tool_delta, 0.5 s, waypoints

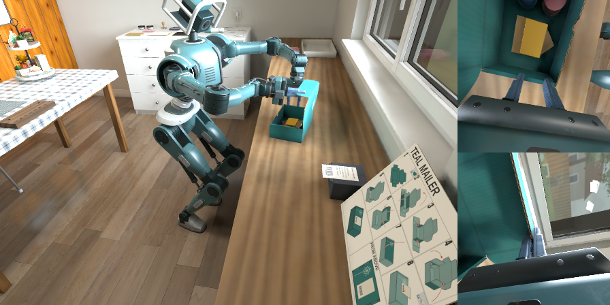R 294 476 1144, 98 8 -17, 7 -100 -4, 2. L 306 611 1340, -7 98 -16, -91 1 41, 39. Base. Camera 694, -2 56 83, 100 4 0

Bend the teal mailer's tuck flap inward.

R498486504438499484498 L498502508500499500501 B500500500
